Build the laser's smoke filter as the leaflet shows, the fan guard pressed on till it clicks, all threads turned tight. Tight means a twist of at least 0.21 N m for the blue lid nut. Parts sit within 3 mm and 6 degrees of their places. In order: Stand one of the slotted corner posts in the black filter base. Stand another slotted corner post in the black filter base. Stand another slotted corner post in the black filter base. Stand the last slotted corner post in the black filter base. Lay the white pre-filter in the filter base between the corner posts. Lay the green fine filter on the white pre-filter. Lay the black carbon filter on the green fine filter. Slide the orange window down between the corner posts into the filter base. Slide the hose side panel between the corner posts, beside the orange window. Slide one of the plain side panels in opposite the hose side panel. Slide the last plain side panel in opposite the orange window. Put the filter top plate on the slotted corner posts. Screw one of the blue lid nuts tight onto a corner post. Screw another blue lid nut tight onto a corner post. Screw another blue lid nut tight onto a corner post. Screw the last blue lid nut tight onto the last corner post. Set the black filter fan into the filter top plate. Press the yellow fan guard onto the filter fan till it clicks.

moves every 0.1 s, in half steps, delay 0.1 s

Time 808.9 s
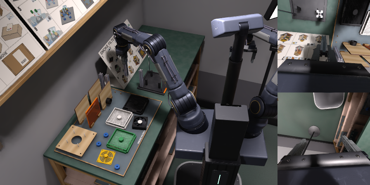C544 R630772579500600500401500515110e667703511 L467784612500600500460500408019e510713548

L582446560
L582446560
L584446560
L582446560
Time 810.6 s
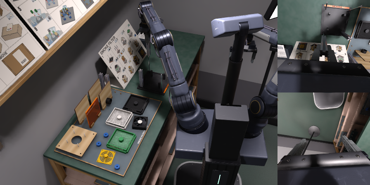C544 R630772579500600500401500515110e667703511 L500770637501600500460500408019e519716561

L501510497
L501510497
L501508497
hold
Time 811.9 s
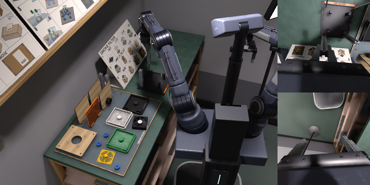C544 R630772579500600500401500515110e667703511 L500788637501600500460500408019e518717562

L501566497
L501564497
L501560497
L501546497
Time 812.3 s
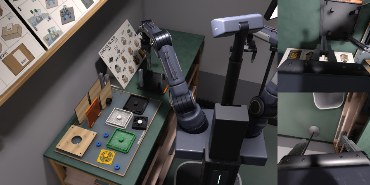C544 R630772579500600500401500515110e667703511 L500802637501600500460500408019e518719565

L501532497
L501514497
hold
hold
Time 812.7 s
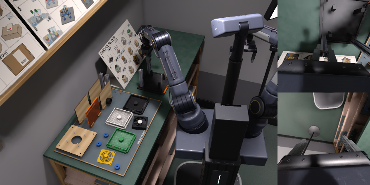C544 R630772579500600500401500515110e667703511 L500808637501600500460500408019e517720566

L501500497500500500516
hold
hold
hold
L502498499
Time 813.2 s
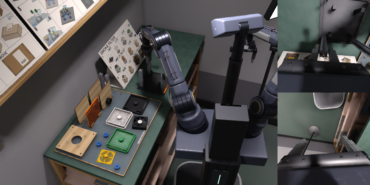C544 R630772579500600500401500515110e667703511 L500809637501600500460500408035e517720566

hold
L502484499
L501464497
L501444497
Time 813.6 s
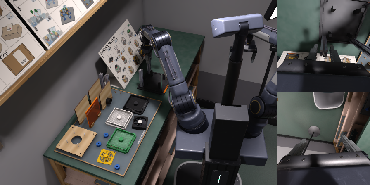C544 R630772579500600500401500515110e667703511 L500806637501600500460500408035e518720565

L501432497
L491430491
L472434481
L445450466500500500503
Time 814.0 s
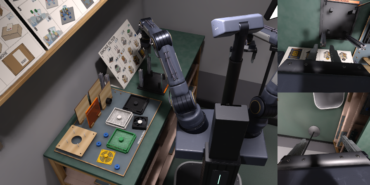C544 R630772579500600500401500515110e667703511 L497792635501600500460500408035e517717561

L422476451
L407496441
L404502438
L404502438
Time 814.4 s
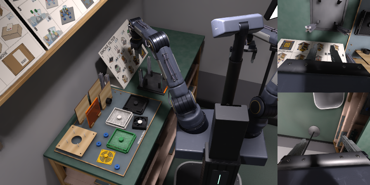C544 R630772579500600500401500515110e667703511 L479789625501600500460500408038e512715555

L404502438
L404502438500500500503
L404502440
L404500440
